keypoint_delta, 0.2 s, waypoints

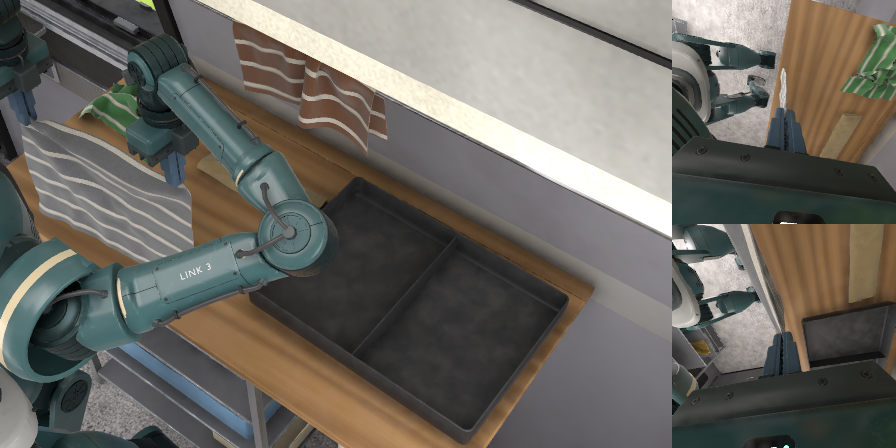R -233 996 901, -2 100 -3, 61 4 79, 1. L -479 1000 1032, -2 100 -3, 61 3 79, 3. Base. Camera 1290, 0 78 63, 100 0 0

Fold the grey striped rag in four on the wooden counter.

R499499494501500502495500495 L496499491495500495501500502 B500500500
